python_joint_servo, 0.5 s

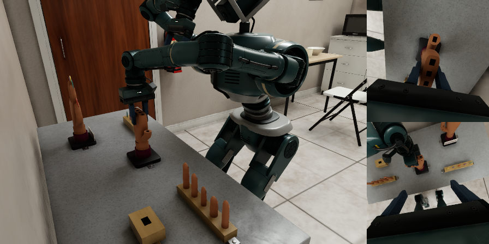R joints 136 33 -79 126 -63 97 -83, 294 -86 368, 43 -1 -90, -2 -100 0, 110. L joints 107 6 -105 81 -71 81 -18, 462 -31 161, 0 0 -100, 100 2 0, 34. Torso joints 310. Base. Camera 740 773 510, -45 -80 -40, -87 50 -3
right.servo_j([2.367, 0.580, -1.387, 2.196, -1.103, 1.697, -1.454])
right.gripper.move(0.110)
left.servo_j([1.868, 0.109, -1.827, 1.414, -1.239, 1.407, -0.312])
left.gripper.move(0.034)
torso.move(0.310)
base.move(0.000, 0.000, 0.000)

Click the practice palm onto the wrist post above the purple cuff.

right.servo_j([2.365, 0.582, -1.388, 2.193, -1.105, 1.698, -1.459])
left.servo_j([1.854, 0.107, -1.835, 1.413, -1.251, 1.398, -0.311])
left.gripper.move(0.000)
torso.move(0.309)
